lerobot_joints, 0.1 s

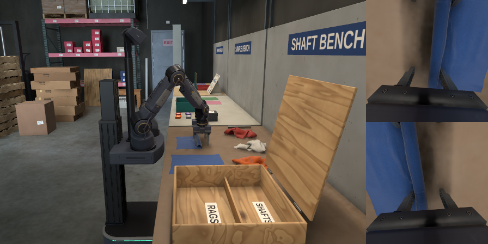R joints -21 40 1 106 -28 46 -46, 425 -68 813, -1 -1 -100, 100 -1 -1, 64. L joints -9 39 13 108 -37 48 -41, 423 84 814, 0 0 -100, -100 -1 0, 64. Torso joints 435. Base. Camera 295 -1817 1374, 1 97 -23, 100 -1 -1
{"right_j1.pos": -20.5, "right_j2.pos": 39.7, "right_j3.pos": 1.4, "right_j4.pos": 106.0, "right_j5.pos": -27.9, "right_j6.pos": 46.1, "right_j7.pos": -46.3, "right_grip.pos": 59, "left_j1.pos": -9.3, "left_j2.pos": 38.7, "left_j3.pos": 13.2, "left_j4.pos": 107.8, "left_j5.pos": -37.2, "left_j6.pos": 48.2, "left_j7.pos": -40.7, "left_grip.pos": 58, "t1.pos": 434.9, "forward.pos": 0.0, "left.pos": 0.0, "turn_left.pos": 0.0}

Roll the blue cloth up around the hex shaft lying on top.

{"right_j1.pos": -20.7, "right_j2.pos": 38.7, "right_j3.pos": 1.5, "right_j4.pos": 106.5, "right_j5.pos": -27.8, "right_j6.pos": 46.2, "right_j7.pos": -46.2, "right_grip.pos": 59, "left_j1.pos": -9.6, "left_j2.pos": 38.0, "left_j3.pos": 13.4, "left_j4.pos": 108.0, "left_j5.pos": -36.9, "left_j6.pos": 48.7, "left_j7.pos": -40.5, "left_grip.pos": 58, "t1.pos": 435.1, "forward.pos": -0.1, "left.pos": 0.1, "turn_left.pos": 0.0}
